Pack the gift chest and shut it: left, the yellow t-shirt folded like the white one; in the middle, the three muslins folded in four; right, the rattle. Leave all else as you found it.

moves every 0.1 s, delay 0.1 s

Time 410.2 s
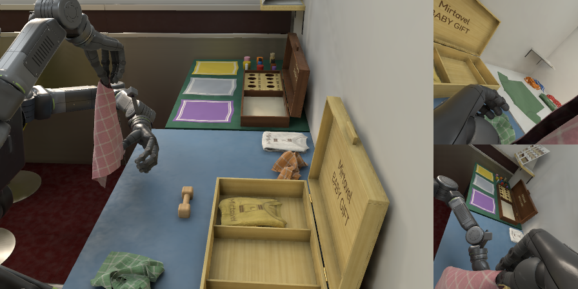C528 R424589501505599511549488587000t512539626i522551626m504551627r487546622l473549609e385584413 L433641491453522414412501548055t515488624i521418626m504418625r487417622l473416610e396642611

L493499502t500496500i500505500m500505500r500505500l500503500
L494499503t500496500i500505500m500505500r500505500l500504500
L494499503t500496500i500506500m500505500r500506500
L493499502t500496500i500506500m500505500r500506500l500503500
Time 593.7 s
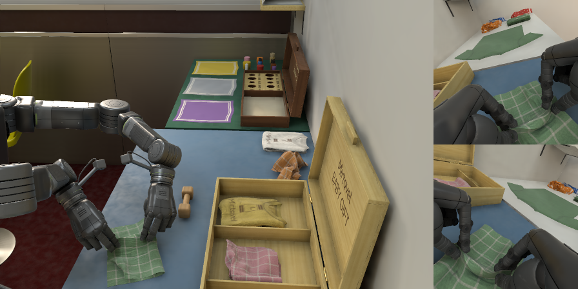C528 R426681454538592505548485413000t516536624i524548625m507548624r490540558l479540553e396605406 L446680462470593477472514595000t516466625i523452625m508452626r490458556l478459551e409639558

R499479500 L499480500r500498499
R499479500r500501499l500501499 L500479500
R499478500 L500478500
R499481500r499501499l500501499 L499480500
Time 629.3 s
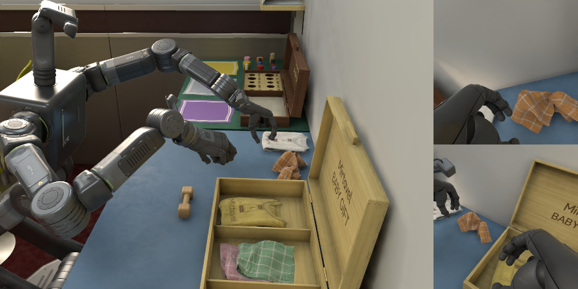C528 R491648499511590542599485507034t515522624i524571626m506571626r490540566l479539559e407637427 L534666565517597482407510465034t515478624i524429625m506429625r490460566l479461559e448611622

R484497488505501500500 L509507500499486501500
R484496488505501501500 L509509500499486501500
R485497488506501501500 L509510499499486500500
R485498488506501500500 L508513498499487500500
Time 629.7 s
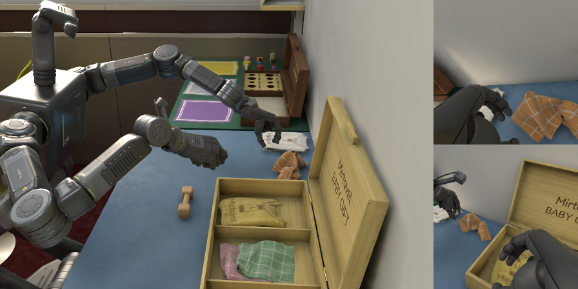C528 R485647494511586549599486504034t515522624i524571626m506571626r490540566l479539559e398638422 L538671564519597485416508447034t515478624i524429625m506429625r490460566l479461559e450615613

R485498489505501500500 L508514498498487501500
R487498491504500500500 L507513499498488501500
R489498493504500500500 L506511499499489500500
R492498495503500500500 L504508500499492500500
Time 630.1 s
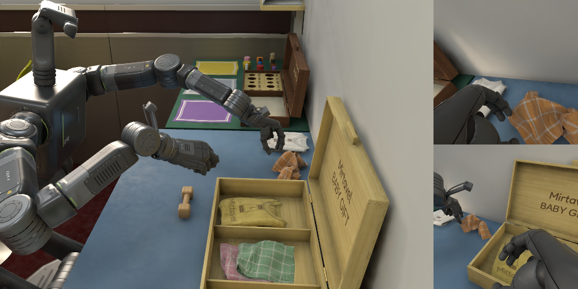C528 R480647490511583554599485502034t515522624i524571626m506571626r490540566l479539559e392638419 L541676564520597486425506434034t515478624i524429625m506429625r490460566l479461559e451619606

R494498496502501500500 L503505500499495500500
L501502501
R498499501
hold
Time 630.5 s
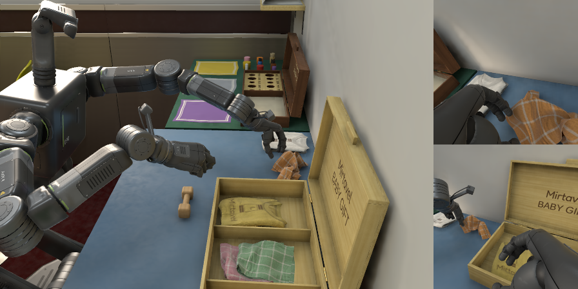C528 R478646489512582557599485501034t515522624i524571626m506571626r490540566l479539559e388638417 L543678563521597486429505429034t515478624i524429625m506429625r490460566l479461559e451623600

hold
L499499501
hold
L499500501
L500502501
L500503500
L500504500
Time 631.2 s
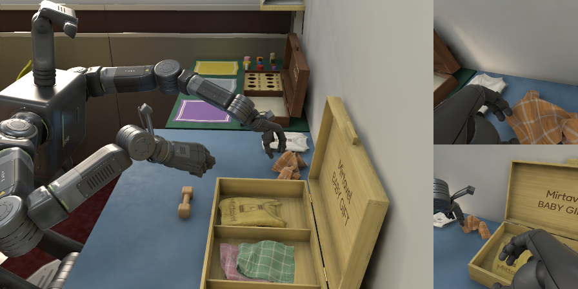C528 R478646489512582556599485501034t515522624i524571626m506571626r490540566l479539559e388638417 L543679563521597486429505430034t515478624i524429625m506429625r490460566l479461559e451623599

L500504500
L500505500
L500504500501500499500
L501504500
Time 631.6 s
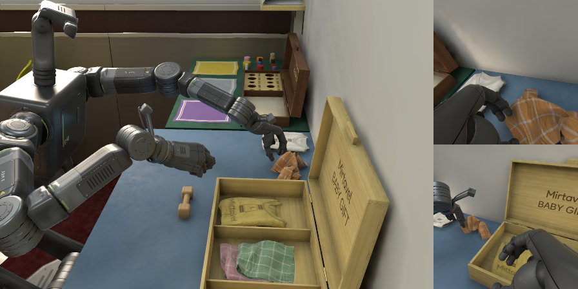C528 R478646489512582556599485501034t515522624i524571626m506571626r490540566l479539559e388638417 L544682563521597486429505430034t515478624i524429625m506429625r490460566l479461559e451625598

L501504500
L500505501
L500505501
L500505500
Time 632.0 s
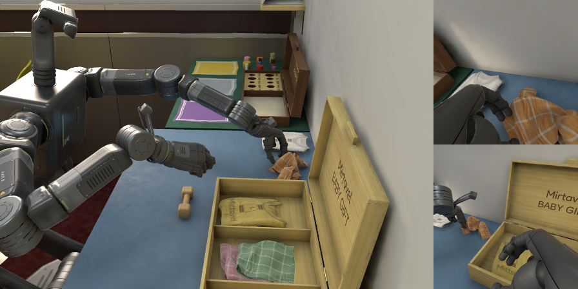C528 R478646488512582556599485501034t515522624i524571626m506571626r490540566l479539559e388638417 L544684563522597487429506430034t515478624i524429625m506429625r490460566l479461559e451627597

L500504500
L500504500
L500504500
L500505500
